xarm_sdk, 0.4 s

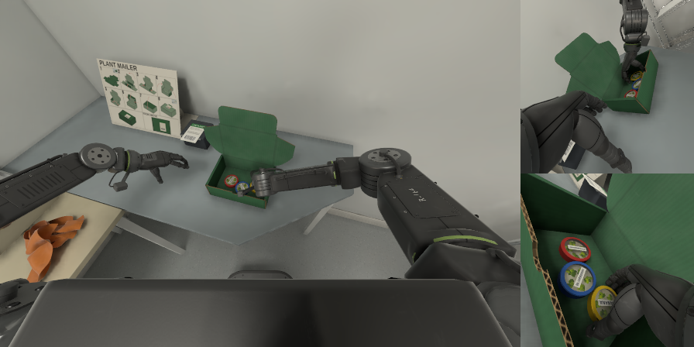R 480 20 17, 0 0 -100, 98 22 0, 69, tips 13 -2 104, 18 80 105, 3 80 105, -10 80 102, -23 77 91. L 458 301 140, 10 -15 -98, -54 82 -18, 81, tips 12 10 103, 18 -89 104, 3 -90 105, -11 -90 102, -23 -88 86. Base. Head 0 56. Camera 125 2 638, 56 0 -83, 0 -100 0
right.set_servo_cartesian([480.1, 20.2, 16.8, -180.0, 0.0, 102.7])
right.set_gripper_position(723)
right.move_thumb(12.9, -1.5, 104.1)
right.move_index(17.8, 79.6, 105.3)
right.move_middle(3.3, 79.7, 105.3)
right.move_ring(-10.4, 80.1, 102.5)
right.move_little(-22.8, 77.1, 90.9)
left.set_servo_cartesian([458.1, 301.0, 140.1, -169.6, 0.3, -146.6])
left.set_gripper_position(850)
left.move_thumb(12.4, 10.3, 103.3)
left.move_index(17.6, -88.7, 104.4)
left.move_middle(3.3, -89.7, 105.0)
left.move_ring(-10.8, -90.5, 102.4)
left.move_little(-23.1, -88.1, 85.6)
base.move(0.0, 0.0, 0.0)
head.move(0.1, 56.0)

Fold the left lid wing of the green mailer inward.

right.set_servo_cartesian([479.4, 19.6, 68.7, -180.0, 0.0, 102.7])
right.set_gripper_position(729)
right.move_thumb(13.0, -1.7, 104.1)
right.move_index(17.8, 80.0, 105.3)
right.move_middle(3.4, 79.9, 105.3)
right.move_ring(-10.3, 80.4, 102.4)
right.move_little(-23.5, 80.4, 89.3)
left.set_servo_cartesian([458.1, 300.9, 140.1, -169.6, 0.3, -146.6])
left.set_gripper_position(844)
left.move_thumb(12.6, 10.4, 103.4)
left.move_index(17.5, -88.8, 104.3)
left.move_middle(3.3, -89.0, 105.5)
left.move_ring(-10.4, -89.6, 102.4)
left.move_little(-23.0, -87.2, 85.9)
